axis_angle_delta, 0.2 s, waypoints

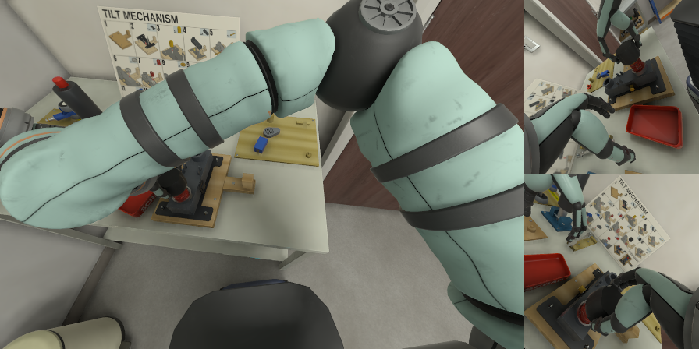R 413 154 126, 1 0 -100, 99 -13 1, 49, tips 12 7 105, 20 69 105, 5 69 105. L 481 318 111, 0 0 -100, -39 92 0, 65, tips 13 -1 105, 20 -78 106, 5 -78 105. Base. Head -6 42. Camera 214 -6 443, 53 -8 -85, -10 -99 3

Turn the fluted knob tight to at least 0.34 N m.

right position: 0.0 -0.1 0.0; rotation: 0.00 0.00 1.00 16.3; gripper: 5.4; thumb: 0.0 -0.1 0.0; index: 0.0 0.3 0.0; middle: 0.0 0.3 0.0
left position: 0.0 -0.1 -0.1; rotation: 0.47 0.46 -0.75 0.3; gripper: 6.5; thumb: 0.0 0.0 0.0; middle: 0.0 0.0 0.0
base: 0.0 0.0 0.0
head: 0.1 0.0
